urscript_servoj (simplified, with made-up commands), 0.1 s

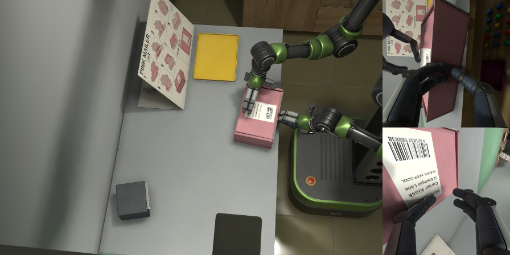R joints -27 7 106 4 -104 -50, 490 81 110, 20 72 -66, 10 66 75, 33, tips 0 -29 147, 12 21 147, -12 21 146. L joints -27 -38 126 3 -63 10, 357 85 48, 83 -33 -44, -45 4 -89, 6, tips 0 18 145, 12 -7 142, -12 -3 140. Torso joints 617. Base. Camera 518 962 1831, 10 -41 -91, -99 -10 -6
right: servoj([-0.4663, 0.1271, 1.8430, 0.0781, -1.8235, -0.8655])
right: rq_move(189)
right: set_thumb([0.000, -0.029, 0.147])
right: set_index([0.012, 0.021, 0.147])
right: set_middle([-0.012, 0.021, 0.146])
left: servoj([-0.4781, -0.6652, 2.1934, 0.0478, -1.1008, 0.1671])
left: rq_move(243)
left: set_thumb([0.000, 0.018, 0.145])
left: set_index([0.012, -0.007, 0.142])
left: set_middle([-0.012, -0.003, 0.140])
set_torso([0.617])
set_base([0.000, 0.000, 0.0000])

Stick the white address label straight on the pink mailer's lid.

right: servoj([-0.5184, 0.0384, 1.9174, 0.1057, -1.8613, -0.8073])
right: rq_move(145)
right: set_thumb([0.000, -0.050, 0.148])
right: set_index([0.012, 0.020, 0.146])
right: set_middle([-0.012, 0.022, 0.147])
left: servoj([-0.4569, -0.6291, 2.1768, 0.0609, -1.1194, 0.1415])
left: rq_move(208)
left: set_thumb([0.000, 0.018, 0.146])
left: set_index([0.012, -0.021, 0.148])
left: set_middle([-0.012, -0.025, 0.149])
set_torso([0.616])
set_base([0.000, 0.000, 0.0003])
